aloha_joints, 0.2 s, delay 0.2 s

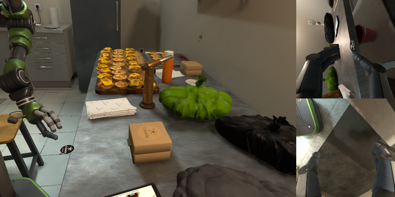R joints 0 39 36 0 -115 0, 599 -221 825, 0 0 -100, 100 0 0, 126, tips 0 -75 146, 12 74 147, -12 74 147. L joints -34 -45 114 -26 -47 52, 322 201 848, 94 8 -33, -33 -3 -94, 31, tips 0 25 146, 12 -23 147, -12 -23 147. Torso joints 695. Camera 889 -74 1271, -50 74 -45, 81 58 6
[-0.586, -0.792, 1.994, -0.449, -0.819, 0.914, 0.24, 0.000, 0.025, 0.146, 0.012, -0.023, 0.147, -0.012, -0.023, 0.147, 0.000, 0.688, 0.628, 0.000, -2.015, 0.000, 1.00, 0.000, -0.075, 0.146, 0.012, 0.074, 0.147, -0.012, 0.074, 0.147, 0.695]

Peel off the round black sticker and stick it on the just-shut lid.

[-0.554, -0.663, 1.667, -0.862, -0.549, 1.281, 0.15, 0.000, 0.017, 0.144, 0.012, -0.016, 0.146, -0.012, -0.016, 0.146, 0.001, 0.686, 0.632, 0.000, -2.016, -0.001, 1.00, 0.000, -0.075, 0.146, 0.012, 0.074, 0.147, -0.012, 0.074, 0.147, 0.695]
